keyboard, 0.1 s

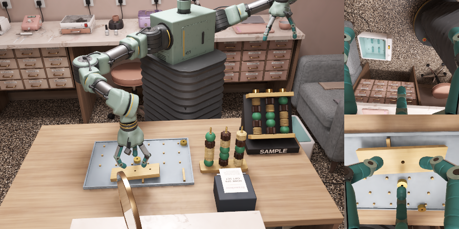R -151 773 892, 3 100 0, -87 2 48, 62, tips 0 -40 146, 34 20 147, -34 19 147. L 475 519 1476, 0 100 0, -78 0 -62, 142, tips 0 82 147, 71 -41 147, -71 -41 147. Base. Camera 859, -1 54 84, 100 2 0

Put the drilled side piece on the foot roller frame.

R> d1 f10 s2 l1 z30 thumb 0 -1 0
